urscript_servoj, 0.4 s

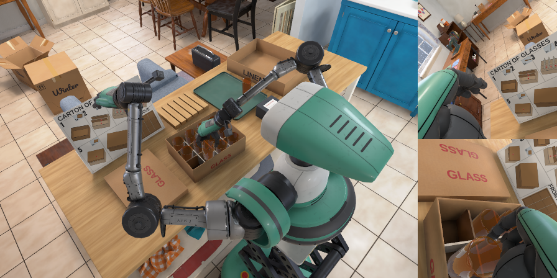R joints 132 28 -122 118 84 -36 49, 433 35 140, -1 0 -100, 69 72 -1, 32, tips 15 14 124, 15 78 126, 7 45 63, -10 43 56, -22 41 51. L joints 99 51 -37 98 55 -107 35, 526 307 455, 27 5 -96, -95 -17 -27, 96, tips 15 12 123, 21 -106 124, 4 -106 125, -13 -107 122, -28 -104 102. Torso joints 257. Base. Camera -150 498 1029, 51 -41 -75, -67 -74 -5
servoj([2.3082, 0.4908, -2.1314, 2.0544, 1.4701, -0.6323, 0.8534]) # right
rq_move(169) # right
set_thumb([0.015, 0.014, 0.124]) # right
set_index([0.015, 0.078, 0.126]) # right
set_middle([0.007, 0.045, 0.063]) # right
set_ring([-0.010, 0.043, 0.056]) # right
set_little([-0.022, 0.041, 0.051]) # right
servoj([1.7216, 0.8851, -0.6493, 1.7160, 0.9566, -1.8615, 0.6052]) # left
rq_move(0) # left
set_thumb([0.015, 0.012, 0.123]) # left
set_index([0.021, -0.106, 0.124]) # left
set_middle([0.004, -0.106, 0.125]) # left
set_ring([-0.013, -0.107, 0.122]) # left
set_little([-0.028, -0.104, 0.102]) # left
set_torso([0.257])
set_base([0.000, 0.000, 0.0000])

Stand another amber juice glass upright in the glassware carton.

servoj([2.2343, 0.4545, -2.1940, 2.0591, 1.2675, -0.5775, 1.0063]) # right
rq_move(210) # right
set_thumb([0.016, 0.028, 0.123]) # right
set_index([0.016, 0.065, 0.124]) # right
set_ring([-0.010, 0.044, 0.056]) # right
set_little([-0.021, 0.041, 0.051]) # right
servoj([1.7234, 0.8850, -0.6488, 1.7158, 0.9571, -1.8628, 0.6051]) # left
